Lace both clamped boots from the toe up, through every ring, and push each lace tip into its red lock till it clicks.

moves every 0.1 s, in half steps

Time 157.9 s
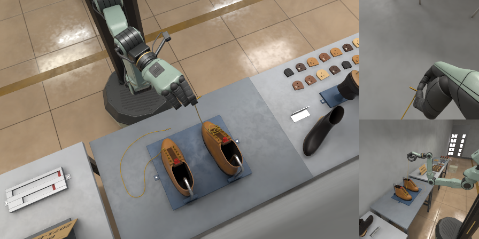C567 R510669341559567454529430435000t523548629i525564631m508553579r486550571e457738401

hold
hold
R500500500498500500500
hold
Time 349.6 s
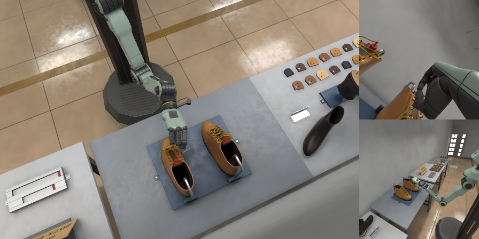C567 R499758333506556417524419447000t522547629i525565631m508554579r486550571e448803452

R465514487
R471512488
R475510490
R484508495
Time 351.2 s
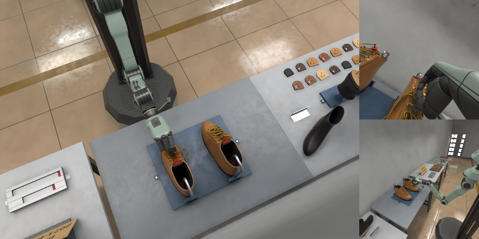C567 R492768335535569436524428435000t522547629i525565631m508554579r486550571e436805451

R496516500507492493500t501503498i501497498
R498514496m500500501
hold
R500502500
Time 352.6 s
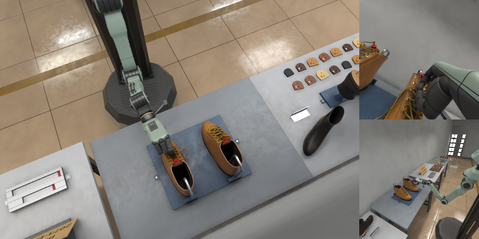C567 R490772333539570440524429434000t522547628i525565631m508554580r486550571e434805451

hold
R496502498499506506500
R494504495495514512500
R496502494493518517500
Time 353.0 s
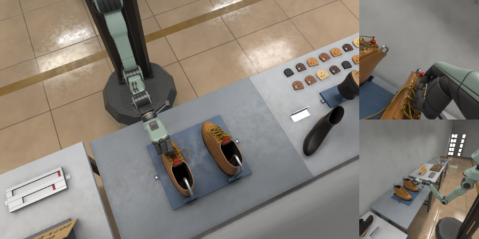C567 R489772332530570436524429434000t522547628i525565631m508554580r486550571e435805451

R496502494494520519500
R494500495494518519500
R492500495495516514500
R496500496497510508500
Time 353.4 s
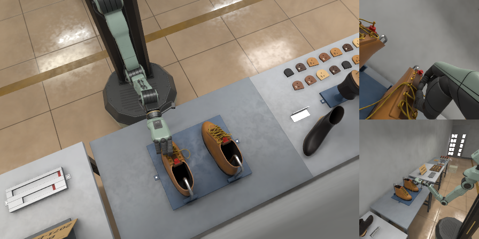C567 R487772331514570430524429434000t522547628i525565631m508554580r486550571e439805452

hold
Ri500496498
R498500500m500500499
hold
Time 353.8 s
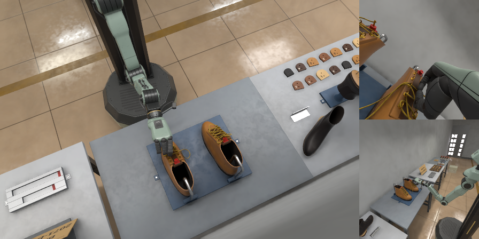C567 R487772331513570430524429434000t522547629i525565631m508553580r486550571e439805452

Rt500502499i500499498m500499502r500500502
Rt500498500i500503499m500499506r500499506
Rt500495500i499505500m500501506r500499507
Ri499506500m500501505r500499506
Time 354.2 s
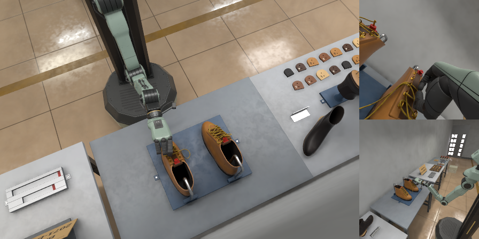C567 R487772331512570430525429434000t522546628i525567630m508553584r486549576e439805452

Ri499505501r500499504
R500500500t500498501i499504501m499500503
R499494506r500500501
R495486512t500499500m500500502
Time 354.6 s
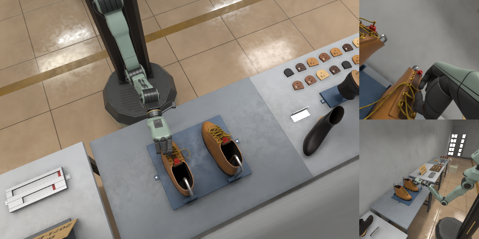C567 R486771332512570430524429434002t522542629i524572631m508554588r486548580e439805453

R489482513503494494500i500500501m500499501
R483486509507486487500i500499500m500499501
R480492500508482481500t500501500
R479500492510480479500i500499499
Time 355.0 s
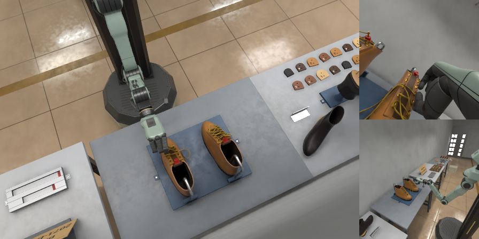C567 R483769333527571435524430433001t522542629i524571631m508553589r486548580e436805451

R481502490510478479500
R483504489510478479500
R489508485508482481500
R495514484507486483500
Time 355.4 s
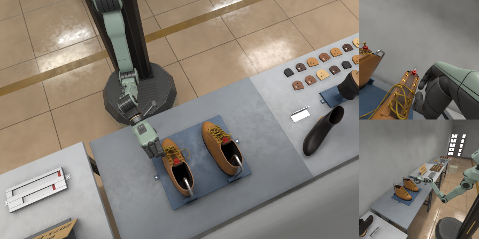C567 R481770331547570446524431431000t522543629i524571631m508553589r486548580e430804448

R499510490503492490500
hold
hold
hold
R500504498514506497500
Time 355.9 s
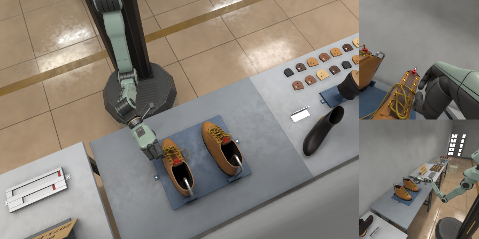C567 R481771330550569448523431431000t522543629i524571631m508553589r486548580e429804447

R502506496526514494500
R502506496524516494500
R504508496518512494500
R506510496512508497500
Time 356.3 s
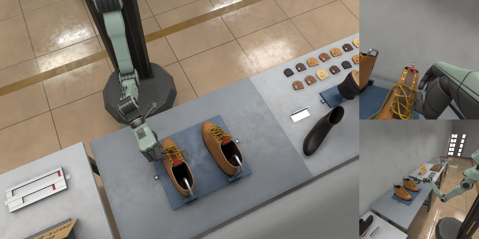C567 R482773330549575455513443419000t522543629i524571631m508553589r486548580e431802444

R505508494
hold
R500500500
hold
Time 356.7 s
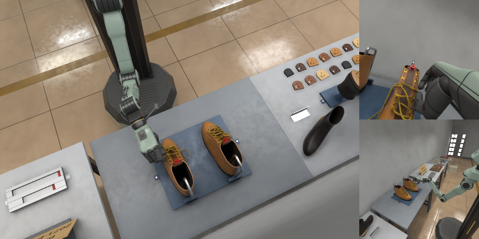C567 R482774329548576456511445417000t522543629i524571631m508553589r486548580e432802444

hold
Rt500501500i500498500
Rt500504500i501495500
hold
Rt500504500i501495500
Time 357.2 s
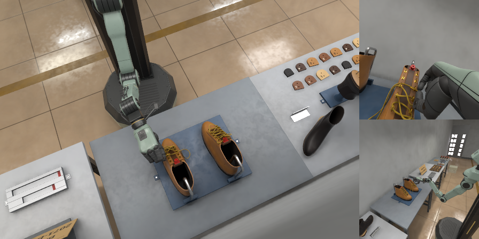C567 R482774329548576456512445418000t522546629i525567631m508552589r486548580e432802444

Rt500504500i500495500
hold
Rt500501499i500498499
Rt501504497i501495497m500500498r500500498
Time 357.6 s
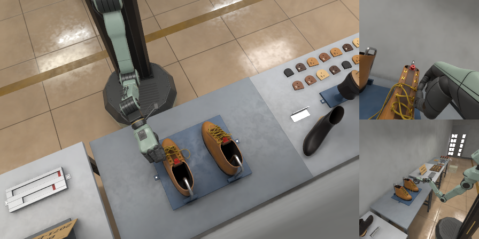C567 R482774329548576456512445418000t522548629i525564631m508552589r486548580e432802444

Rt501507496i502493496m500500496r500500496
R492500497
R483500493i501493496m500500496r500500496
R479500492m500500496r500500497
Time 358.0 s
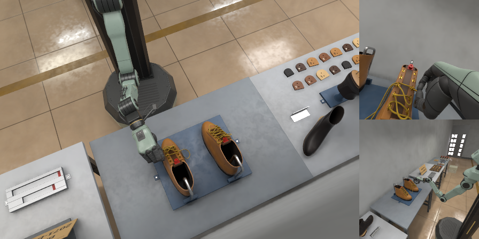C567 R480774328548576456512445418000t522548629i526564631m508552585r486548576e431802443

R477498494m500500496r500500497
R476492498m500500496r500501497
R472484500
R472468506500498500500m500500496r500501497
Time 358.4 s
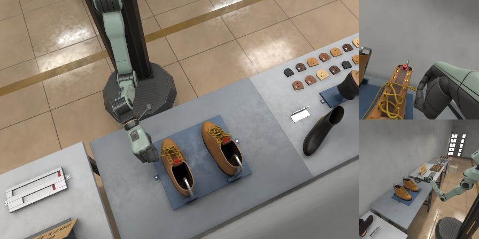C567 R474772328548576456512445418000t522548629i525564631m508553580r486549572e429801442

R475452508498498500500
R480436502496496500500m500501497r500501497
R486422495496494500500
R485410489494494501500
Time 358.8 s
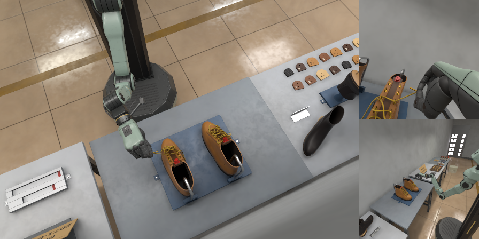C567 R470756328550574455515442420000t522548629i525564631m508554576r486550568e427797435

R485400487494492501500r500501499
R485396487494492501500
R485396487492492501500
R485396487492492499500
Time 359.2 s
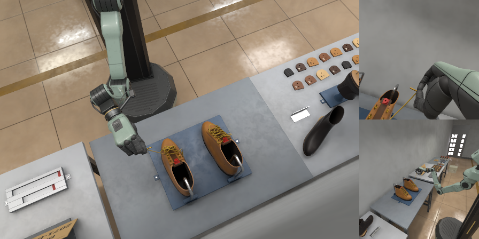C567 R467733325552572454520438424000t522548629i525564631m508554576r486551568e425785421

R485396487492492499500
R485398487492492501500
R485396487492492501500
R485396487492492499500
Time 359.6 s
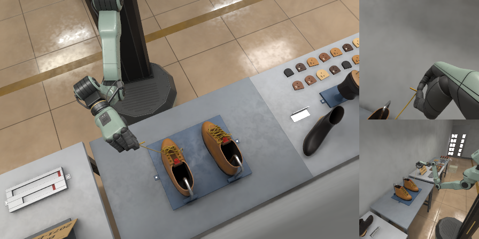C567 R463710322555569454524433429000t522548629i525564631m508554576r486551568e421770408

R485400487492492499500
R485410487494492501500
R487420491494494499500
R491434493494496499500
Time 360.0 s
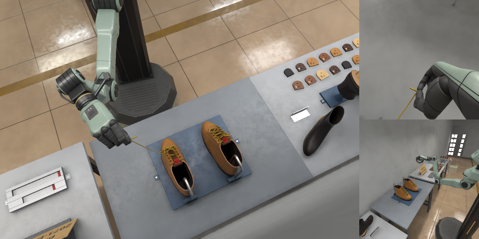C567 R461692319558567454528431434000t522548629i525564631m508554576r486551568e417754399

R494452495496496500500
R496474496
R498492498498500498500
hold
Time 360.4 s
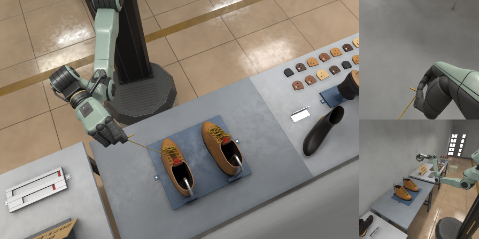C567 R460686318559566453529429436000t522548629i525564631m508554576r486551568e416748397

hold
hold
hold
hold
